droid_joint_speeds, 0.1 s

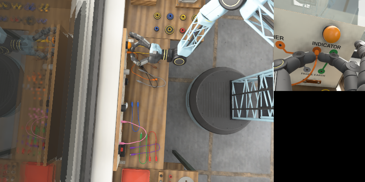R joints 50 90 29 99 -39 -75 54, 826 -224 172, 100 -8 -3, -8 -99 14, 3, tips 0 -21 159, 30 94 177, 0 6 161, -30 95 176. Torso joints 802. Base. Camera 793 118 1467, 0 -9 -100, -100 -3 1

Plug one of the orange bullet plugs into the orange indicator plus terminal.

[0.00, 0.06, -0.01, -0.06, -0.09, -0.11, 0.02, 1.00, 0.000, 0.000, 0.000, 0.000, 0.000, 0.000, 0.000, 0.000, 0.000, 0.000, 0.000, 0.000, 0.000, 0.000, 0.000, 0.00]
